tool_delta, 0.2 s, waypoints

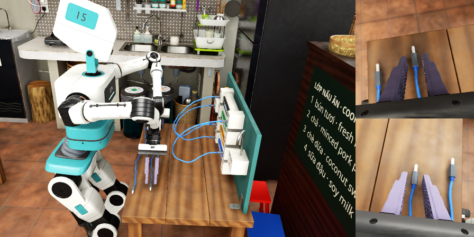R -82 861 1095, -1 82 -58, -100 0 1, 28. L -77 861 1648, 1 82 57, 100 0 -2, 28. Base. Camera 885, 2 44 90, 100 -4 0

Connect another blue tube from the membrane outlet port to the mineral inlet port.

R498500507500500500500 L497500507500500500500
